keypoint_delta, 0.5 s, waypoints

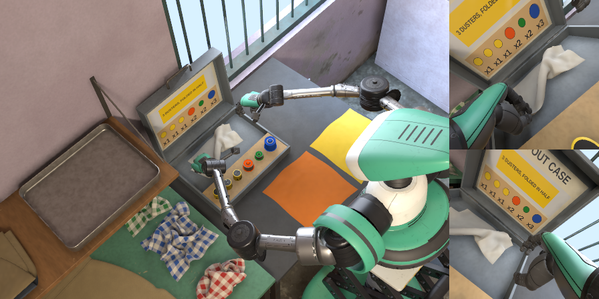R -68 1634 1225, -9 100 2, -79 -8 60, 44, tips 15 17 124, 24 76 126, 6 77 126, -10 40 66, -21 39 59. L -225 1721 1039, 4 100 4, 60 1 -80, 0, tips 16 -34 123, 23 -45 124, 6 -42 123, -10 -43 56, -22 -42 51. Base. Camera 1751, -8 83 55, 100 10 0

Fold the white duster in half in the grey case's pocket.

R468525481510499491502503497t500500500i500500500m500500500r500500500l500500500 L500500500t502475489i496512494m498508495r500500500l500500500 B500500500
